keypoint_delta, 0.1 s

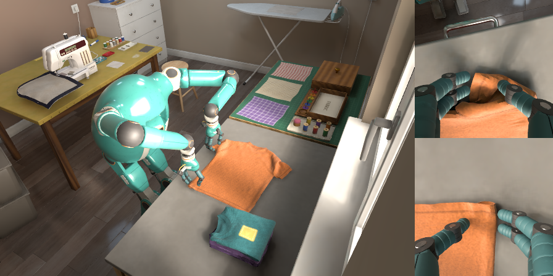R -117 1044 980, 7 100 -5, -86 9 51, 40, tips 0 -29 145, 12 28 146, -12 28 146. L -8 1045 1242, 7 100 6, 71 -9 70, 39, tips 0 28 146, 12 -27 147, -12 -27 147. Base. Camera 1066, -3 62 78, 100 5 0

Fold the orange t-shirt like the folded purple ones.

R500502500504500498496500502t500500500i500500500m500500500 L500502501503500503496500496t500499500i500500500m500500500 B500500500
